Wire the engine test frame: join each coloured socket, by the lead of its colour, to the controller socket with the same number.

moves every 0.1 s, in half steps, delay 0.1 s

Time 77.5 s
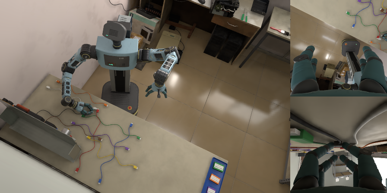C562 R423924425581557489514499599017t519483631i519515631m481509631r481491631e371889507 L548816415500600500400500502112t519566631i519434631m481434631r481566631e574790481

R497486502t500507498i500488496m500491496r500510496
R493470504t500518492i500473486m500477485r500524485
R489456504t500525487i500464477m500467475r500533475
R489448504499500498500i500465476m500468475r500533474
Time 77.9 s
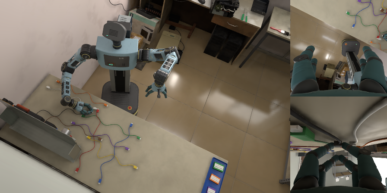C562 R422922425581558489514500599013t519485631i519513631m481505630r481495631e370888507 L548816415500600500400500502112t519566631i519434631m481434631r481566631e574790481

R489452504t500525487i500463475m500467474r500534473
R493464504i500462474m500466473r500534472
Rt500526486i500461473m500465472r500535471
Rt500526485i500461471m500465471r500536470
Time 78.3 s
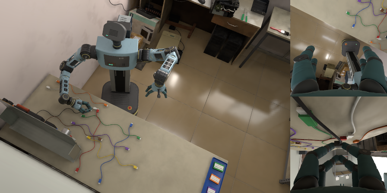C562 R420915426581557489514500599011t519486630i519513631m481505630r481495630e368886508 L548816415500600500400500502112t519566631i519434631m481434631r481566631e574790481

Rt500527485i500460470m500464470r500536469
Rt500528484i500459469m500463468r500537467
Ri500458468m500463467r500538466
R498498501500502500500t500529483i500457466m500461466r500539465
R487494498500510500500t500530482i500456464m500461464r500539463
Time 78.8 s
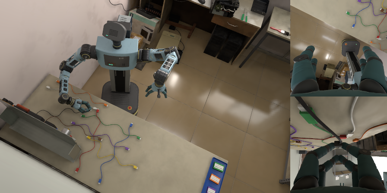C562 R420914426581557489514500599011t519486630i519513631m481505630r481496630e367886508 L548816415500600500400500502112t519566631i519434631m481434631r481566631e574790481

R471488493500524500500i500456463m500460463r500540462
R449482487498542501500t500531481i500455462m500460462r500541461
R433476483497556499500t500531480i500455460m500459460r500541459
R422472480497566499500t500533478i500453457m500458457r500543456
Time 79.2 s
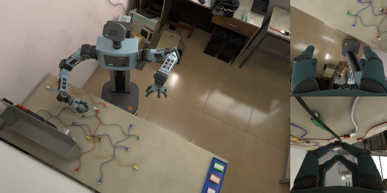C562 R414912423579557476529500596011t519486630i519513631m481505630r481496630e366885512 L548816415500600500400500502112t519566631i519434631m481434631r481566631e574790481

R416470478499570498500t500536475i500451450m500456450r500545449
R416468477499572498500
R415468475499574498500t500535475
R416468474497574499500
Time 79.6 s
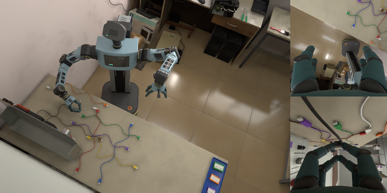C562 R400907418563556447564500576010t519486629i519513631m481504630r481496630e366883523 L548816415500600500400500502112t519566631i519434631m481434631r481566631e574790481

R418470473497574499500e517510534
R423474465497574499500e519516517
R428480458497574499500e524524498
R434484448497574499500e527534475
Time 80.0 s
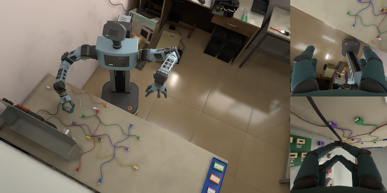C562 R385902412535556425591500543010t519487629i519513631m481504630r481496630e368884529 L548816415500600500400500502112t519566631i519434631m481434631r481566631e574790481

R441488441497574499500e538546453
R447494431498576501500e551558428
R450498425497576502500e564560406
R454506418497574502500e576556390
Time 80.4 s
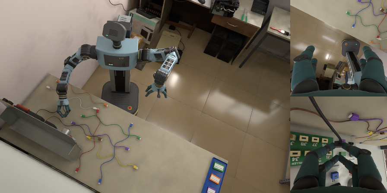C562 R374901402501555416600500501010t519487629i519513631m481504630r481496630e373891523 L548816415500600500400500502112t519566631i519434631m481434631r481566631e574790481

R460516417497570502500
R470534427498554501500
R478552441498536501500
R485560460
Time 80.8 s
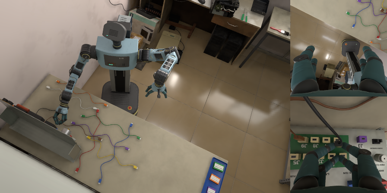C562 R367905388470554421594500465010t519487629i519513631m481504630r481496630e385899506 L548816415500600500400500502112t519566631i519434631m481434631r481566631e574790481

R490558474501508502500
R494538485
R499520494
R502504499500500500500
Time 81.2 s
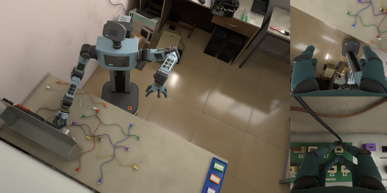C562 R365913384466553423591500460010t519487629i519513631m481504630r481496630e390900501 L548816415500600500400500502112t519566631i519434631m481434631r481566631e574790481

R503500501
hold
hold
R497488495499500498500t500535476i500451448
R495480487498500497500
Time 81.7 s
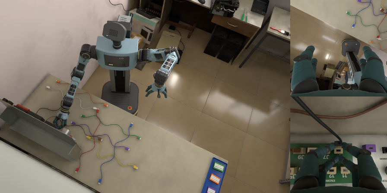C562 R365914384466553423591500460010t519487629i519513631m481504630r481496630e390900501 L548816415500600500400500502112t519566631i519434631m481434631r481566631e574790481

R492478482497500495500
R491484480
R490490483
R492496486
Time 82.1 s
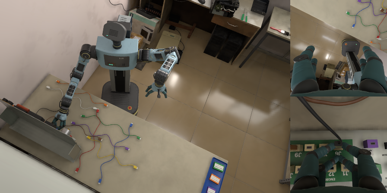C562 R364911380467553422591498460010t519487629i519513631m481504630r481496630e389899498 L548816415500600500400500502112t519566631i519434631m481434631r481566631e574790481

R495498491
R497498495
R497500495
hold
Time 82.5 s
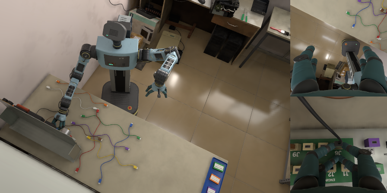C562 R363910379467554422591498460010t519487629i519513631m481504630r481496630e389898496 L548816416500600500400500502112t519566631i519434631m481434631r481566631e574790481

R497500495
hold
hold
R499500503
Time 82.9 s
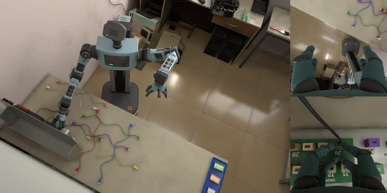C562 R363911379467554422591498460010t519487629i519513631m481504630r481496630e389898496 L548816415500600500400500502112t519566631i519434631m481434631r481566631e574790481

R499500507
R498500505
R497498502
R496498498t500534477
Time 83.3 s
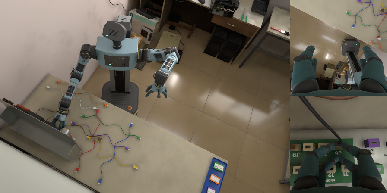C562 R363911379467554422591498460010t519487629i519513631m481504630r481496630e389898497 L548816415500600500400500502112t519566631i519434631m481434631r481566631e574790481

R495498496
R495500496
R495500496
hold
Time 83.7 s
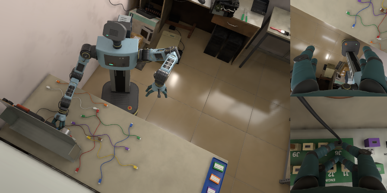C562 R363910379467554422592497460010t519487629i519513631m481504630r481496630e388898496 L548816415500600500400500502112t519566631i519434631m481434631r481566631e574790481

R495500496
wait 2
R492502491498500501500
R489504485497498502500
R486506480
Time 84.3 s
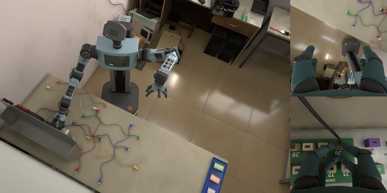C562 R363911379467554422592497460010t519486629i519513630m481504630r481496630e388898496 L548816416500600500400500502112t519566631i519434631m481434631r481566631e574790481

R484506477495498503500
Rt499535475i500451451
hold
hold
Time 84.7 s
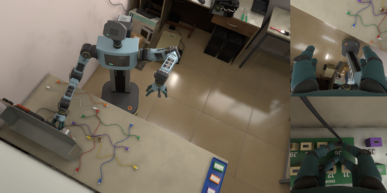C562 R362911377468552421592498461010t519487629i519513631m481504630r481496630e388897495 L549816416500600500400500502112t519566631i519434631m481434631r481566631e573790481

hold
R493504492500500500500t500520490i500468481m500471480r500529479
R497502499502502499500t501500500i500499500m500499500r500499500
R499500503t500498500i500502500m500502500r500498500
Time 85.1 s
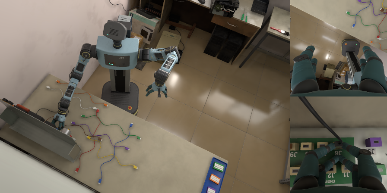C562 R362910377468553421592498461011t518486629i519514631m481505630r481495630e388897495 L548816416500600500400500502112t519566631i519434631m481434631r481566631e573790481

R500500504t500496500i500504500m500504499r500496500
hold
R500498504r500497500
Rt500501500r500497500
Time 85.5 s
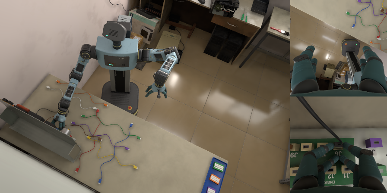C562 R362911377467553422592498460019t519482629i519517631m481509630r481493630e388897495 L548816415500600500400500502112t519566631i519434631m481434631r481566631e573790481

R502496508t500503501m500504501r500494501
R510494522501500502500t500501501i500501500m500508501r500491501
R521490541501498502500t500494501i500506500m500513501r500486501
R536484572504490502500t500492501i500507500m500512501r500488500e495514565
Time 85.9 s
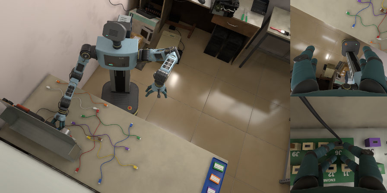C562 R363910379467553422592498460019t519483630i519518631m481514630r481485631e388898496 L548816415500600500400500502112t519566631i519434631m481434631r481566631e574790481

R548474597504478502500r500492500e482508593
R559468621505464502500e465494621
R570464628504454500500m500502500
R595470612506446499500t500499500
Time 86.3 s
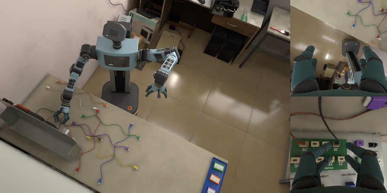C562 R371906396477555420596500472033t519476631i519525631m481524631r481476631e385899511 L548816415500600500400500502112t519566631i519434631m481434631r481566631e574790481

R620480582506442499500
R639492530507442501500e467476519
R646500482507442501500e475488459
R647504447507444501500e481496414
